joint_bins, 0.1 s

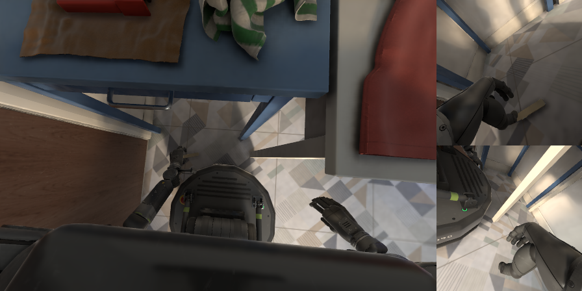R joints -30 94 -53 118 -90 -49 132, 111 -380 358, -7 -5 -100, 82 57 -8, 50, tips 15 14 124, 21 79 125, 4 79 125, -13 79 122, -27 82 110. L joints 1 15 -18 73 -65 -19 96, 292 247 105, 2 -3 -100, -97 -23 -1, 30, tips 15 -26 123, 23 -71 125, 6 -72 125, -10 -40 65, -21 -39 59. Torso joints 6. Base. Head 5 55. Camera 299 5 973, 8 5 -100, 8 -100 -5

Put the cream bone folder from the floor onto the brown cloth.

128 129 128 128 128 127 128 133 128 128 128 128 128 128 128 128 128 128 128 128 128 128 128 130 125 130 122 116 131 138 83 128 137 130 128 124 129 128 124 129 128 128 130 128 128 130 128 128 128 128 128 128
